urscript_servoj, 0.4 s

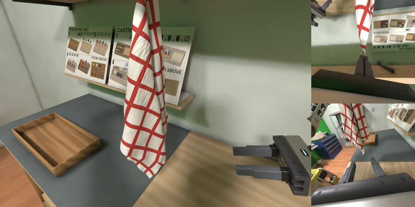R joints 72 52 -78 104 -34 47 -74, 420 -36 1036, -9 96 -28, 100 9 0, 44. L joints 146 53 -82 110 -83 84 -146, 397 170 1370, 83 -23 -50, 38 90 22, 2. Torso joints 397. Base. Head 24 27. Camera 124 37 1300, 81 36 -46, 41 -91 0
servoj([1.2617, 0.9080, -1.3563, 1.8120, -0.5908, 0.8266, -1.2842]) # right
rq_move(152) # right
servoj([2.5420, 0.9254, -1.4362, 1.9274, -1.4483, 1.4677, -2.5411]) # left
rq_move(251) # left
set_torso([0.397])
set_base([0.000, 0.000, 0.0000])
set_head([0.4177, 0.4723])

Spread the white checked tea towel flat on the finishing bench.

servoj([1.2565, 0.8629, -1.3380, 1.7051, -0.5607, 0.9585, -1.3463]) # right
servoj([2.5140, 0.9411, -1.4047, 1.9273, -1.3798, 1.4032, -2.6336]) # left
rq_move(248) # left
